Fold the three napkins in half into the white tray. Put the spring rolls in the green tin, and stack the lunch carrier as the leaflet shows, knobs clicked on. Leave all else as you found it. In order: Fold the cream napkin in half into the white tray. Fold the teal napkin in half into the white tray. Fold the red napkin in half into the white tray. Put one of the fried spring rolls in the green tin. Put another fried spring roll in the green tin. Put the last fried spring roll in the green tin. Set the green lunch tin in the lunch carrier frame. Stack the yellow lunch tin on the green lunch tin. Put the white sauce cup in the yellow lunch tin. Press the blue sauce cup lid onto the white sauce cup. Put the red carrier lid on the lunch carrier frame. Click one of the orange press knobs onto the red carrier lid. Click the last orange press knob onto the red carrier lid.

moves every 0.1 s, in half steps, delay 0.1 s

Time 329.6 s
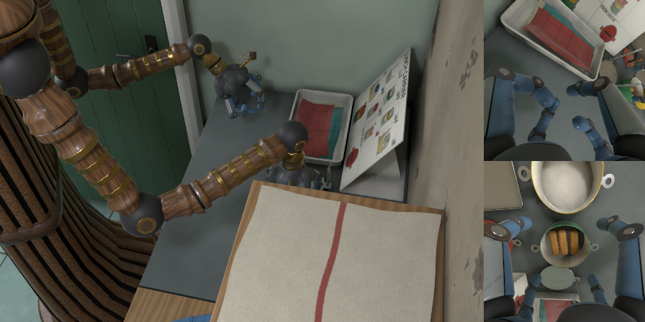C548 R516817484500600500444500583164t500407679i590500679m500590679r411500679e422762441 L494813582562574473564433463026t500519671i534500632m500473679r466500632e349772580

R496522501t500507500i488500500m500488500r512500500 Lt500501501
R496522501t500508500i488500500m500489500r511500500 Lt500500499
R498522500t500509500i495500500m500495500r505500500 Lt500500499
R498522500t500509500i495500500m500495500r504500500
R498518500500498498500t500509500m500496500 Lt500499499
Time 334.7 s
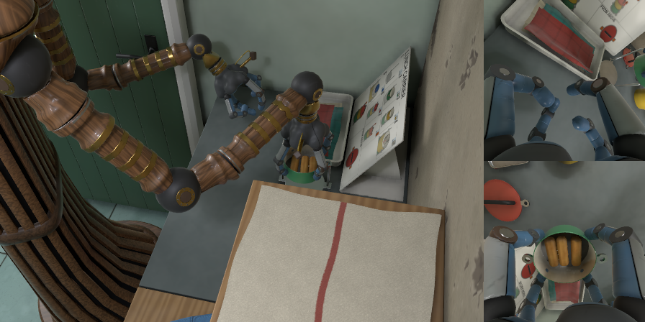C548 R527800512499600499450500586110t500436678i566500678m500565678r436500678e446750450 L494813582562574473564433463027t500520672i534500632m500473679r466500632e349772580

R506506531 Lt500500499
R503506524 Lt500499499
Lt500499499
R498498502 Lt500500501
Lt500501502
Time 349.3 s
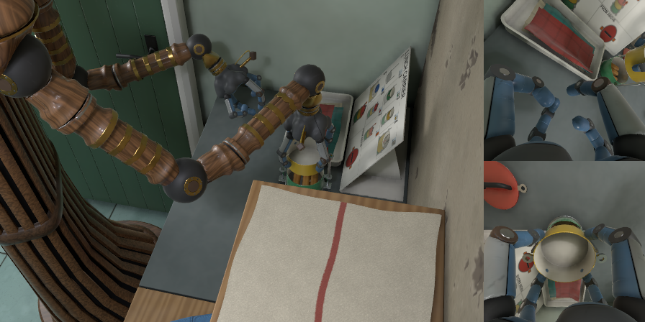C548 R529801519500600500449500586110t500436679i565500679m500565679r436500679e449748455 L494813582562574473564433463027t500520671i534500632m500473679r466500632e349772580

R496512499 Lt500499500
R498514498 Lt500500501
R498516498 Lt500501502
R498516500 Lt500501501
R498514500m503473493 Lt500500499
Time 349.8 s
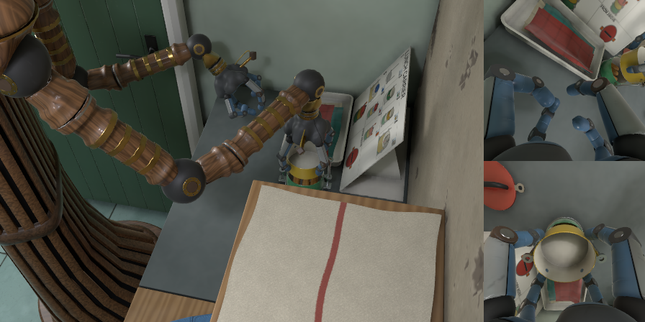C548 R529805519500600500449500586110t500436679i565500679m500565679r436500679e448748455 L494813582562574473564433463027t500520673i534500632m500473679r466500632e349772580

R496514501 Lt500501500
R496516499 Lt500500499
R498514498 Lt500499499
R498512500
R498512500 Lt500500501
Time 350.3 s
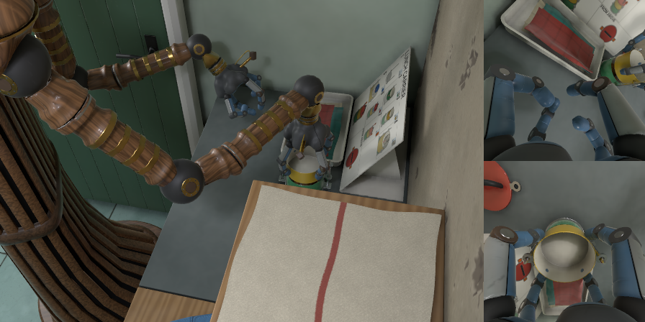C548 R529810519500600500449500586110t500436679i565500679m500565679r436500679e447749455 L494813582562574473564433463026t500519671i534500632m500473679r466500632e349772581

R498510500 Lt500501502
R498506498 Lt500501501
R498504498
Lt500501500
Lt500500499
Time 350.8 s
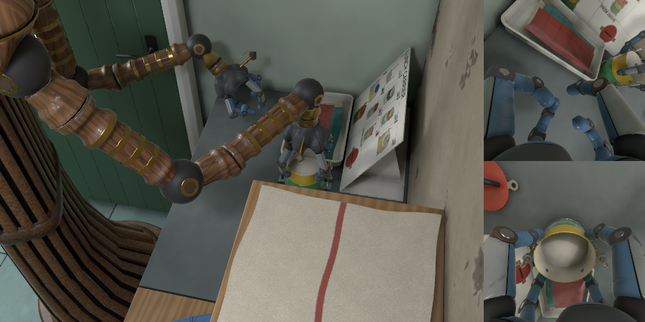C548 R529812519500600500449500586110t500436679i565500679m500565679r436500679e446750455 L494813582562574473564433463027t500520672i534500632m500473679r466500632e349772581

hold
Lt500499499
R498502500t500509499i486500498m501486498r513500498
Rt500499500i499500500m500499500r500500501 Lt500501501
Ri501500500m500501500r499500500 Lt500500501
Rt500499500i501500500m500501500r499500500 Lt500499499
Rt500498500i501500500m500502500r498500500 Lt500500499
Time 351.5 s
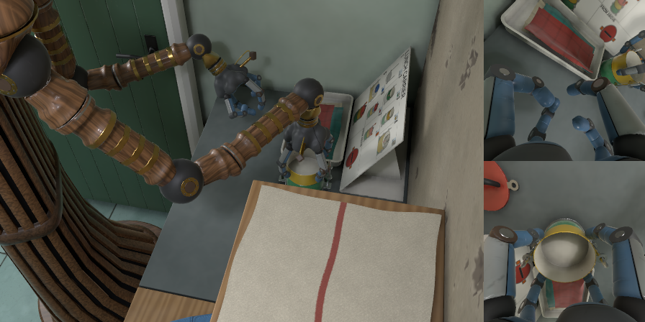C548 R529812519500600500449500586113t500434679i567500679m500567679r434500679e447749455 L494813582562574473564433463028t500520672i534500632m500473679r466500632e349772580

Rt500498500i502500500m500502500r498500500 Lt500500499
Rt500491500i508500500m500508500r491500500 Lt500499499
Rt500493500m500507500r492500500 Lt500499500
Ri505500500 Lt500500501
Lt500501502
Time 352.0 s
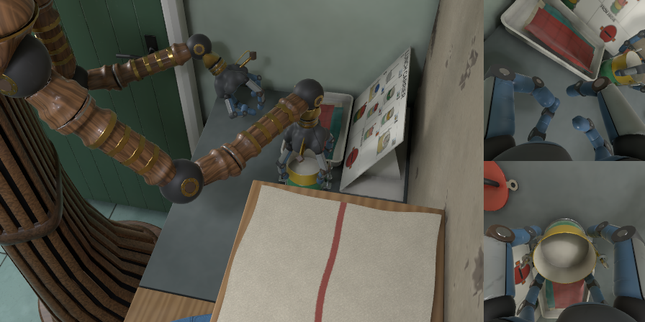C548 R529813519500600500449500586127t500426679i574500679m500573679r427500679e446750455 L494813582562574473564433463026t500519671i534500632m500473679r466500632e349772580

Lt500501501
Lt500500499
Lt500501500
Lt500500499
Lt500499499
R498484498t500506500i495500500m500494500r505500500 Lt500499499
R498462498t500512500i489500500m500489500r511500500e515488494 Lt500500501
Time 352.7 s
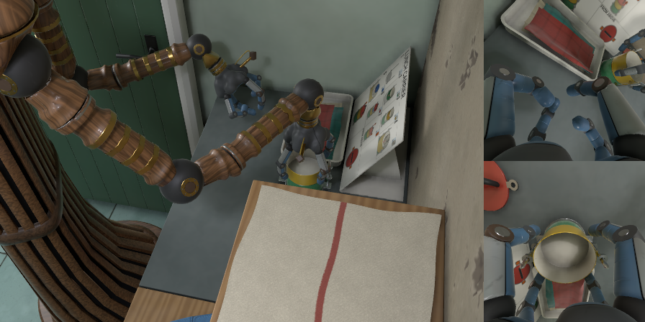C548 R529813519500600500449500586129t500426679i575500679m500575679r425500679e446750455 L494813582562574473564433463026t500519671i534500632m500473679r466500632e349772580

R498446498t500512500i488500500m500488500r512500500 Lt500501502
R498444498t500512500i488500500m500488500r512500500
R490452483t500512500i488500500m500502500r512500500 Lt500500499
R480462456t500512500i488500500r512500500 Lt500501500
R471476435t500512500i488500500r512500500 Lt500500499
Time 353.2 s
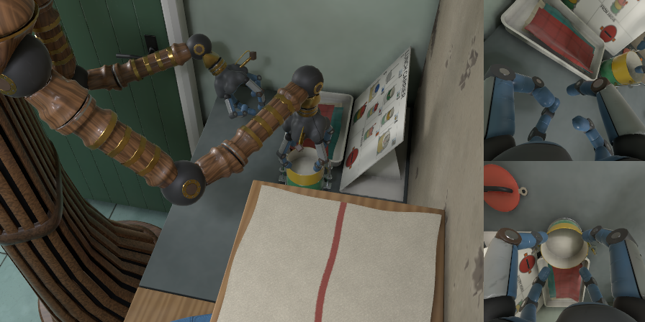C548 R528799516501600500449500586099t500445679i558500679m500563679r443501679e448748453 L494813582562574473564433463027t500520672i534500632m500473679r466500632e349772580

R466494426t500505500i489500500r511499500 Lt500499499
R463506420t500504500i494500500r506500500 Lt500499499
R461514416t500503499i496500499m500495500r504500499 Lt500500501
R460518414t500511497i487500495m500483498r513500495 Lt500501502
R458520413t500501500i499500500m500496500r501500500 Lt500501501
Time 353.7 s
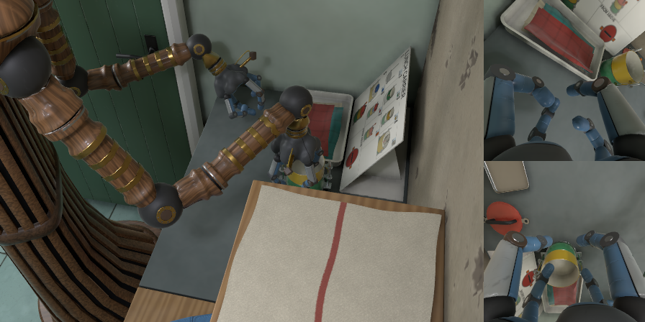C548 R519799495501600501449500586090t500455678i545500679m500565679r455500679e434756443 L494813582562574473564433463027t500520672i534500632m500473679r466500632e349772580

R456522411m500495500 Lt500500499
R454522411m500494501 Lt500501500
R452522414m500489501 Lt500500499
R452520414m500489500 Lt500499499
R453520415t500504499i493500498m500495499r507500498
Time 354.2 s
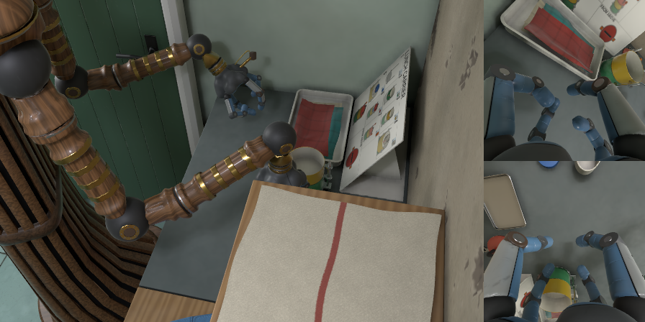C548 R507805471501600501449500586076t500456679i545500679m500551679r456500679e413765441 L494813582562574473564433463027t500520672i534500632m500473679r466500632e349772580

R453520417t500499500i500501500m500495500r499500500 Lt500500501
R451520422i501500500r499500500 Lt500501502
R452522426 Lt500501501
R454522429 Lt500500499
R459522433 Lt500501500
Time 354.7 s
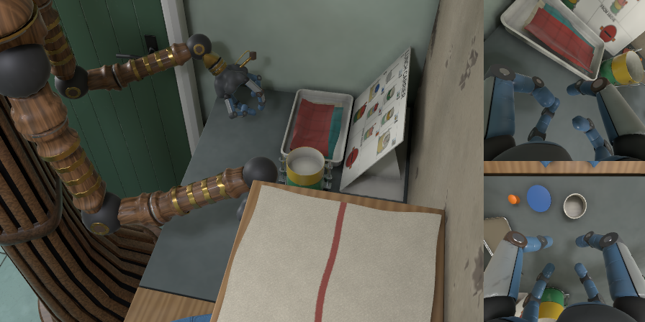C548 R495811449501600501449499586070t500455678i544500678m500545679r456500678e395770450 L494813582562574473564433463027t500520672i534500632m500473679r466500632e349772580

R462524440 Lt500500499
R465524446 Lt500499499
R467524452
R472522459 Lt500500501
R480516470 Lt500501502
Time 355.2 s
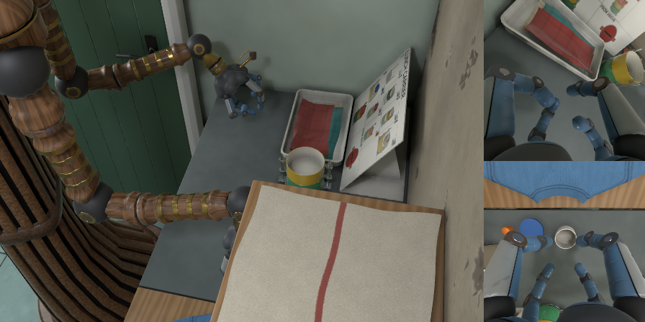C548 R486817434501600501449500586070t500455679i544500679m500545679r456500678e388772460 L494813582562574473564433463026t500519671i534500632m500473679r466500632e349772580

R488508487 Lt500501501
Lt500500499
Lt500500499
hold
Lt500499499
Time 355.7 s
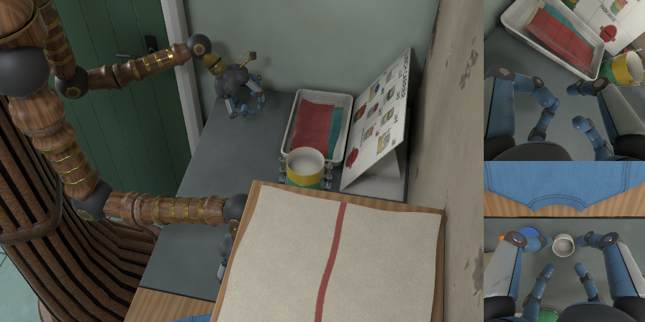C548 R484819431500600500449500586070t500455679i544500679m500545679r456500678e387772462 L494813582562574473564433463027t500520671i534500632m500473679r466500632e349772580

R498500500
R500506500 Lt500500501
R500516502 Lt500501502
R500524502 Lt500501501
R500528500 Lt500500499
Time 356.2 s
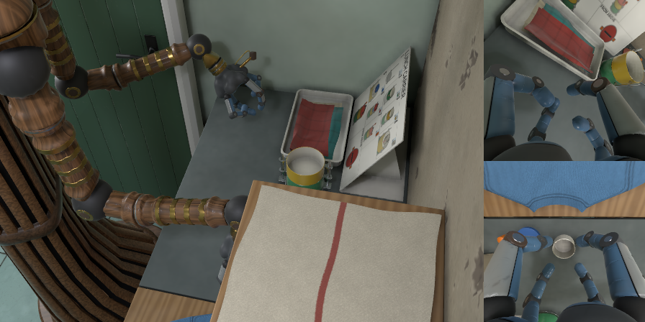C548 R484822431500600500449500586070t500455679i544500679m500545679r456500678e387772462 L494813582562574473564433463027t500520672i534500632m500473679r466500632e349772580

R500526500 Lt500500499
R500520500
R498510500 Lt500499499
R498502500 Lt500499500
Lt500500501
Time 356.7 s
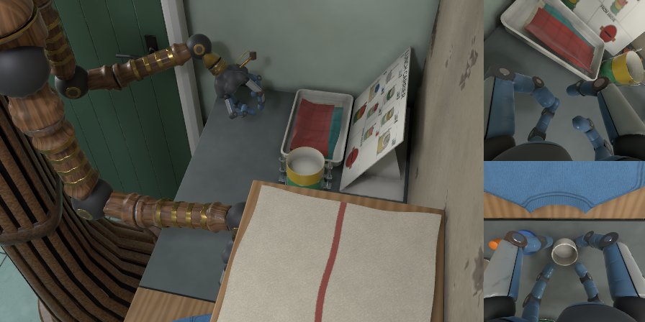C548 R485828431500600500449500586070t500455679i544500679m500545679r456500678e386772462 L494813582562574473564433463026t500519671i534500632m500473679r466500632e349772580

Lt500501502
Rt500502500i498500500m500497499r502500500 Lt500501501
Rt500508500i492500500m500491499r507500500 Lt500500499
Rt500511500i489500500m500488500r511500500 Lt500501500
Rt500511500i489500500m500489500r511500500 Lt500500499
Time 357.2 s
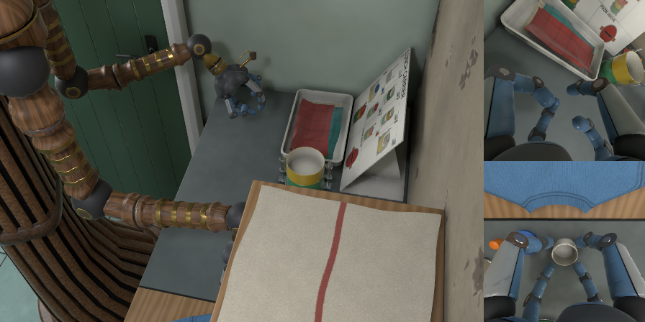C548 R485828431500600500449500586060t500460679i540500679m500540678r460500679e386772463 L494813582562574473564433463027t500520672i534500632m500473679r466500632e349772580

Rt500501499i497500499m500498499r502500499 Lt500499499
Rt500504498i493500497m500494497r506500497
Rt500508496i488500494m500489494r511500494 Lt500500501
Rt500509497i487500495m500487495r513500495 Lt500501502
Rt500508497i487500495 Lt500501501
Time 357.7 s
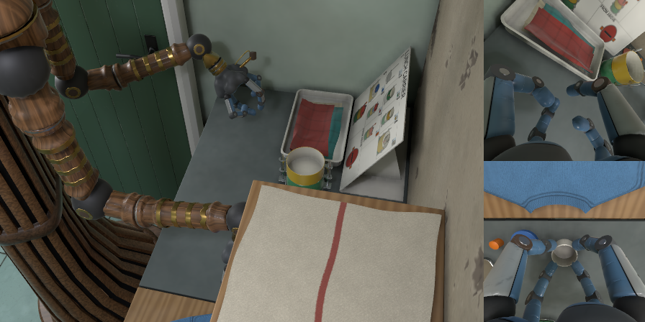C548 R485828431500600500449500586048t500466678i534500678m500534677r466500677e386772463 L494813582562574473564433463027t500519672i534500632m500473679r466500632e349772580

hold
Lt500501500
Lt500500499
hold
R498496500 Lt500499499
R498484500
R498472500 Lt500501501
R498464502 Lt500500501
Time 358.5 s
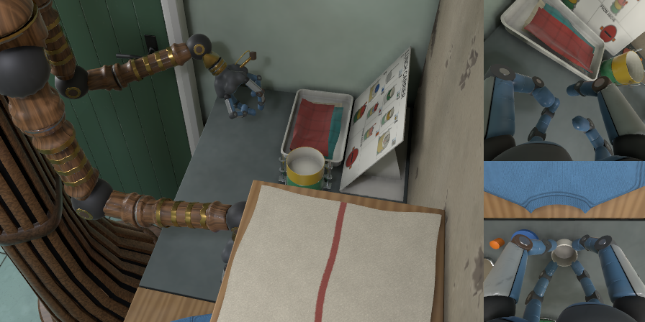C548 R485826431500600500449500586048t500466678i534500678m501533678r466500678e386772462 L494813582562574473564433463027t500520671i534500632m500473679r466500632e349772580

R501462506 Lt500499499
R513462520 Lt500500499
R523462537 Lt500500499
R531464552 Lt500499499
R536466562e533494447 Lt500499500
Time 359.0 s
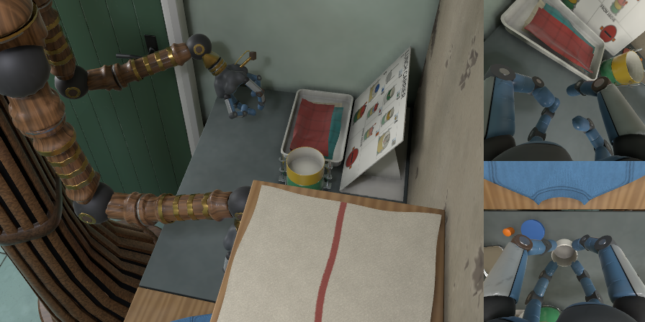C548 R487816436500600500449501586048t500466678i534500678m501533678r466500678e389772458 L494813582562574473564433463027t500520671i534500632m500473679r466500632e349772580

R537466568 Lt500500501
R537466566 Lt500501502
R540466573 Lt500501501
R540468577 Lt500500499
R541468581 Lt500501500
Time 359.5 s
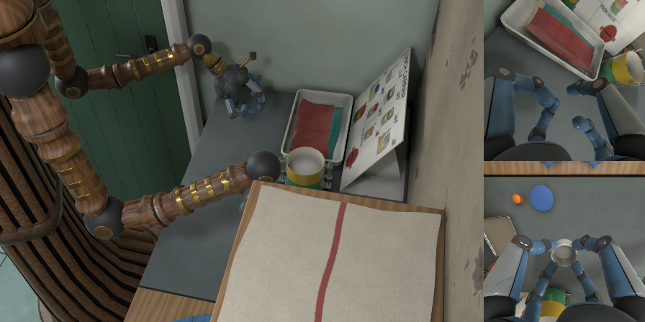C548 R498807454500600499450501586048t500466678i534500678m501533678r466500678e400769444 L494813582562574473564433463027t500520672i534500632m500473679r466500632e349772580

R541470583 Lt500500499
R542472585 Lt500499499
R542476587 Lt500499499
R540480590 Lt500500501
R540484590 Lt500501502
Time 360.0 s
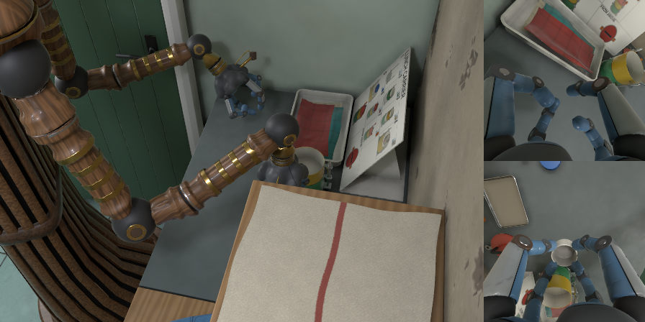C548 R511800477500600499450501586048t500466678i534500678m501533678r466500678e420762438 L494813582562574473564433463026t500519671i534500632m500473679r466500632e349772580

R540484590
R538486590 Lt500500499
R536490586 Lt500501500
R533492580 Lt500500499
R530492573 Lt500499499
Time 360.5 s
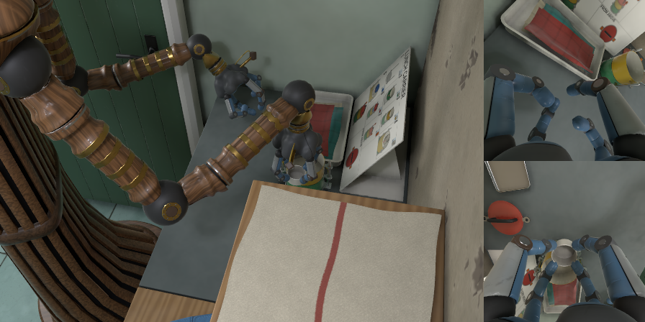C548 R522797501499600499449501586048t500466678i534500678m501533678r466500678e439754445 L494813582562574473564433463027t500520672i534500632m500473679r466500632e349772580

R527496565 Lt500499499
R521516556 Lt500500501
R516532544 Lt500501502
R509540525 Lt500501501
R503540508 Lt500500499
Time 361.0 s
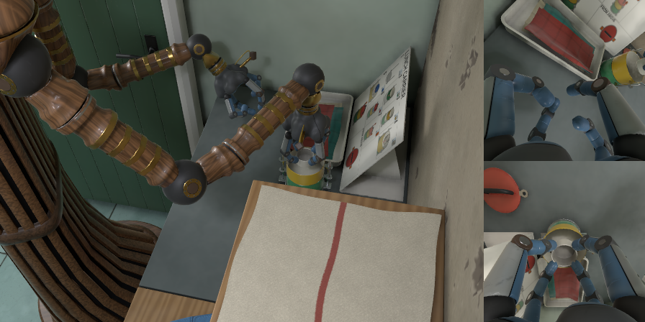C548 R529800518499600499449501586048t500466678i534500678m501533678r466500678e449747454 L494813582562574473564433463027t500520672i534500632m500473679r466500632e349772581

R498538498 Lt500501500
R498530498 Lt500500499
R498516498 Lt500499499
hold
R498500500 Lt500500501
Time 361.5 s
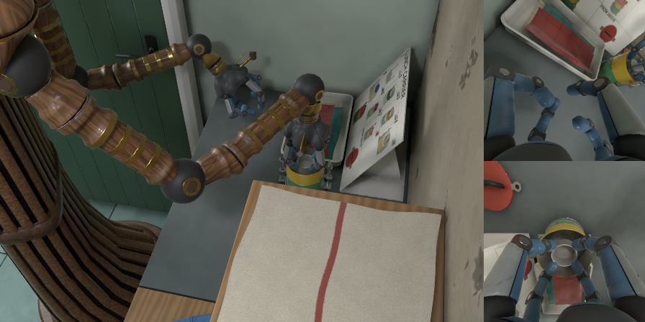C548 R529809519500600500449500586048t500466678i534500678m501533678r466500678e448749455 L494813582562574473564433463027t500520671i534500632m500473679r466500632e349772581

Lt500501502
Lt500501501
Lt500500499
R498500500i487499495m499489496 Lt500501500
R498506500 Lt500500499
R498506498 Lt500499499
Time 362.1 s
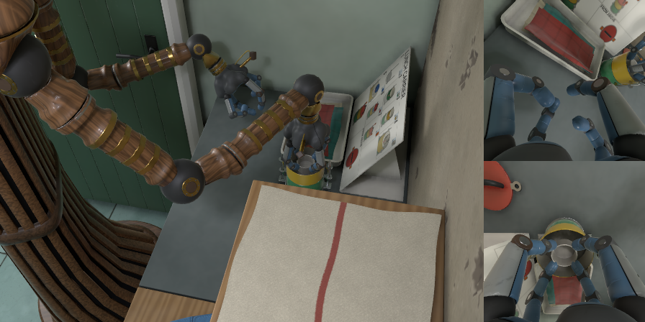C548 R529809519500600500449500586048t500466678i534500678m500533678r466500678e447749455 L494813582562574473564433463027t500520672i534500632m500473679r466500632e349772580

R498504498
Lt500500501
Lt500501502
Lt500501501
Rt500504498i493499497m500494498r506500498 Lt500500499
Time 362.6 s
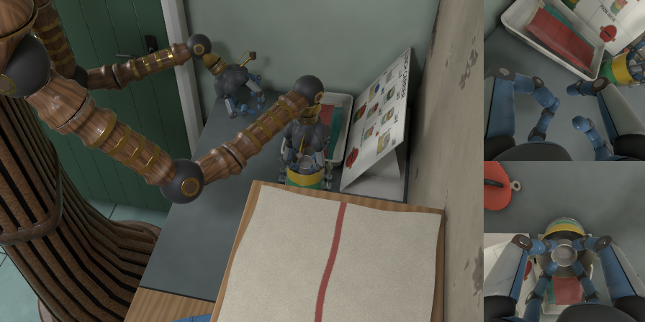C548 R529810519501600500449500586048t500466678i534500678m500533678r466500678e447749455 L494813582562574473564433463027t500520672i534500632m500473679r466500632e349772580

Rt500499500i499500500m500499500r500500501 Lt500500499
Ri501500500m500501500r499500500
Rt500499500i502500500m500502500r498500500 Lt500499499
Rt500499500
Rr498500500 Lt500500501
Ri502500500r497500500 Lt500501502
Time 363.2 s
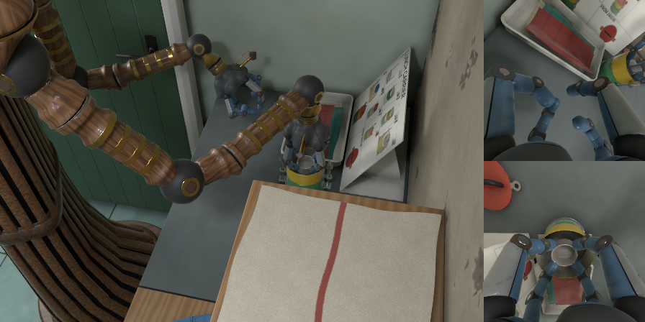C548 R529810519500600500449500586051t500464678i535500678m501535678r466500678e447749455 L494813582562574473564433463026t500519671i534500632m500473679r466500632e349772580

Rm499502500 Lt500501501
Rr496500501 Lt500500499
Ri503499501 Lt500500499
hold
R496502501m499503501r496499502 Lt500499499
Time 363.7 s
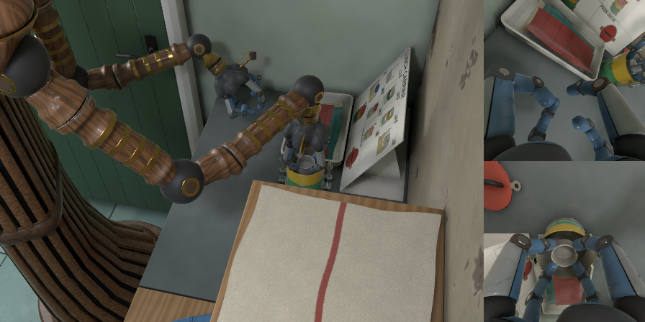C548 R529810519500600500449500586052t500463678i535500677m501535677r466500677e447749455 L494813582562574473564433463027t500520671i534500632m500473679r466500632e349772580

R496498501i504499501r495499502 Lt500499500
R496496501 Lt500500501
R498496498 Lt500501502
R498494498i503500501r496500501 Lt500501501
Lt500500499
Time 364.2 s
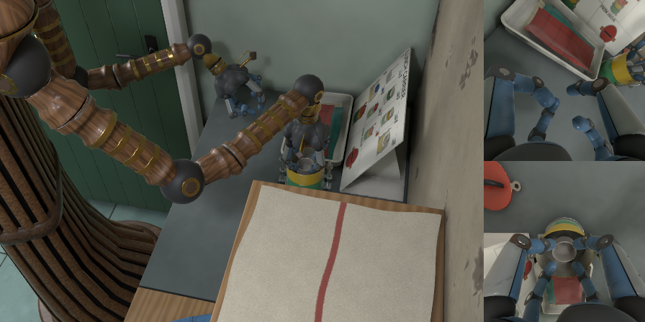C548 R529809519500600500449500586054t500463678i537499678m500537678r463500678e447749455 L494813582562574473564433463027t500520672i534500632m500473679r466500632e349772580

R498496500i501500501m501499500r499500500 Lt500501500
R498494500i499500500r501500500 Lt500500499
Rr502500500 Lt500499499
Rt500499500m500501500
Ri500501500r500501500 Lt500500501
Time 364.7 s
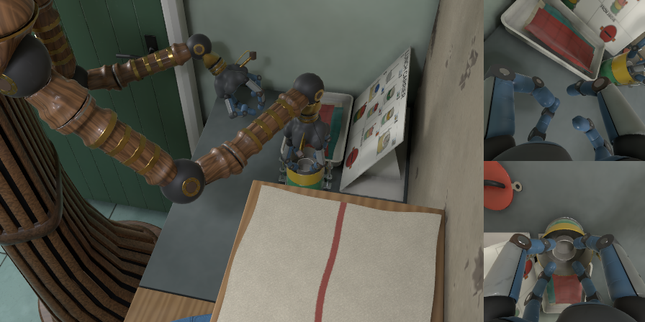C548 R529808519500600500449500586054t500463678i538499679m501537678r462500679e447749455 L494813582562574473564433463027t500520671i534500632m500473679r466500632e349772581

Rt500498500i501501500r499500500 Lt500501502
Rm499501500 Lt500501501
hold
Lt500501500
R498500498 Lt500500499
hold
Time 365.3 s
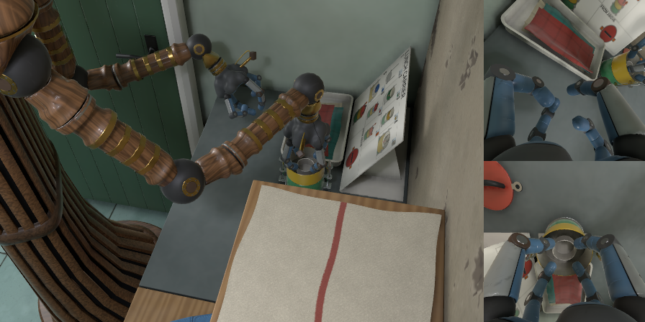C548 R529808519500600500449500586057t500461678i539500679m500538678r462500679e447749455 L494813582562574473564433463028t500520672i534500632m500473679r466500632e349772581

Lt500499499
hold
Lt500501501
R498494500t500496500i504500500m500504500r496500500 Lt500500501
R498478500t500494500i506500500m500507500r494500500 Lt500499499
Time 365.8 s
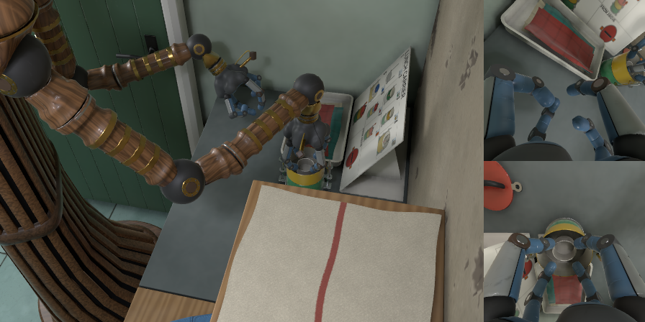C548 R529808519500600500449500586058t500461678i539500679m500538678r462500679e447749455 L494813582562574473564433463027t500520672i534500632m500473679r466500632e349772580

R497462496 Lt500500499
R494462485 Lt500500499
R490468471e501498480 Lt500499499
R485478448r499500500 Lt500499500
R480488428 Lt500500501
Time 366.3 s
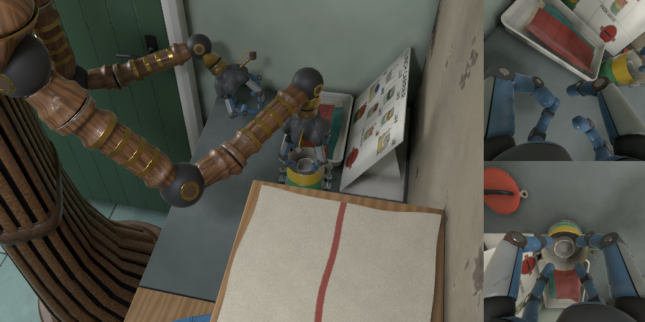C548 R528800514501600500449500586070t500455678i544500679m500545678r456500679e447749452 L494813582562574473564433463026t500519670i534500632m500473679r466500632e349772581

R477500420 Lt500501502
R477506418 Lt500501501
R477510416 Lt500500499
R476514412 Lt500501500
R474518409 Lt500500499
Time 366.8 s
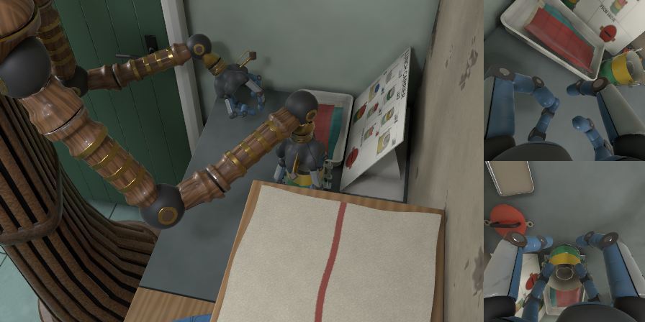C548 R522801492501600501449500586070t500455678i544500679m500545678r455500679e435755442 L494813582562574473564433463027t500520671i534500632m500473679r466500632e349772580

R474520407 Lt500499499
R473520405 Lt500499499
R473522405 Lt500500501
R474522407 Lt500501502
R476522408e461510483
